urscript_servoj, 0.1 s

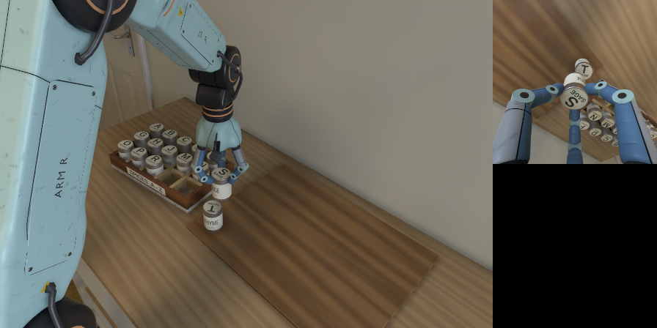R joints -15 20 108 -2 48 -82, 448 115 159, 1 -1 -100, -14 99 -1, 38, tips 0 -27 146, 23 13 146, -24 14 146. Torso joints 317. Base. Camera -14 -304 678, 63 47 -62, 61 -79 1
servoj([-0.2566, 0.3430, 1.8859, -0.0368, 0.8340, -1.4282])
rq_move(187)
set_thumb([0.000, -0.027, 0.146])
set_index([0.023, 0.013, 0.146])
set_middle([-0.024, 0.014, 0.146])
set_torso([0.317])
set_base([0.000, 0.000, 0.0000])

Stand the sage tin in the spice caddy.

servoj([-0.3554, 0.3804, 1.8274, -0.0361, 0.8544, -1.3483])
rq_move(214)
set_thumb([0.000, -0.011, 0.139])
set_index([0.003, 0.001, 0.135])
set_middle([-0.004, 0.002, 0.136])
